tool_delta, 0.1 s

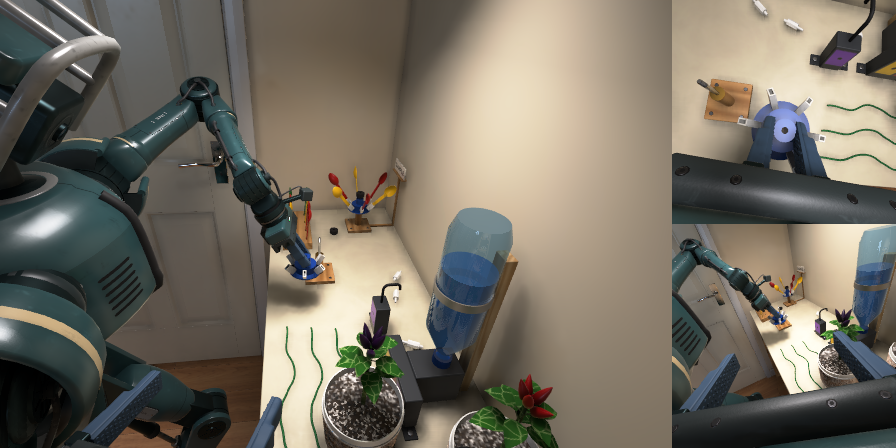R -104 301 180, 21 24 95, 98 -2 -21, 110. L -55 482 638, 50 87 2, 5 0 -100, 22. Base. Camera 619, 2 52 85, 100 -4 0

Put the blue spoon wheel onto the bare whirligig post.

R500500500 L520467478505500491490 B500500500
